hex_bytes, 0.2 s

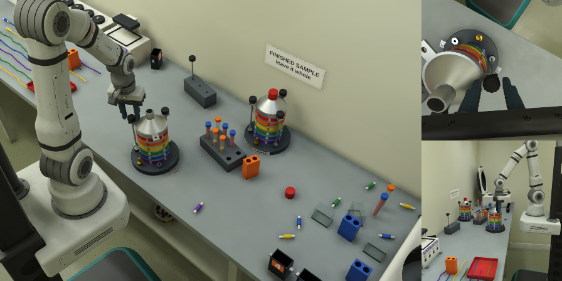R -266 1010 1078, 2 100 2, -98 1 18, 35. Base. Camera 1203, 0 72 69, 100 0 0

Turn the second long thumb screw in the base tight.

7FC7FD7F57E77F43FDAF4800800800
